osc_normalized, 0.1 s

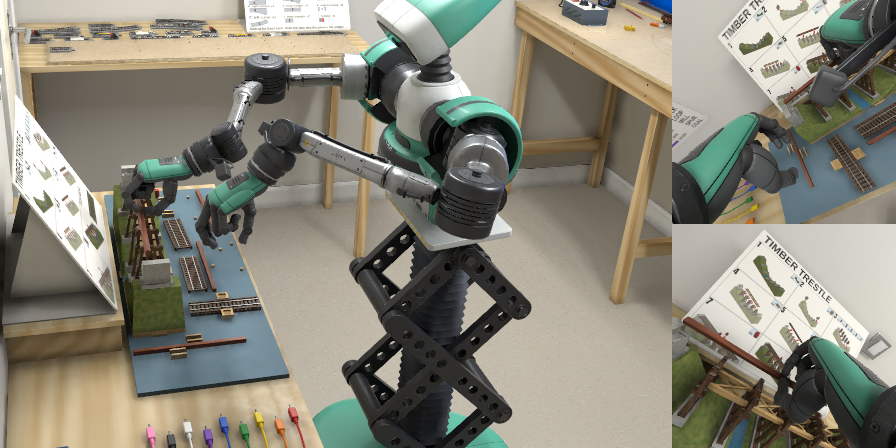R 644 48 172, 43 0 -90, 90 -1 43, 0, tips 18 36 106, 19 55 109, 7 45 63, -10 43 56, -22 42 51. L 505 232 202, 0 -1 -100, -100 0 0, 38, tips 15 -20 124, 24 -73 125, 6 -73 125, -10 -40 66, -21 -39 59. Base. Camera 777 1657 981, -28 -84 -46, -96 29 6

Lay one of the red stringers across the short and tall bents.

[-0.003, -0.002, -0.011, 0.000, 0.000, 0.000, 1.00, 0.000, 0.000, 0.000, 0.000, 0.000, 0.000, 0.000, 0.000, 0.000, 0.000, 0.000, 0.000, 0.000, 0.000, 0.000, 0.000, 0.000, 0.000, 0.000, 0.000, 0.000, 0.20, 0.000, 0.000, 0.000, 0.000, 0.000, 0.000, 0.000, 0.000, 0.000, 0.000, 0.000, 0.000, 0.000, 0.000, 0.000, 0.000, 0.000, 0.000]
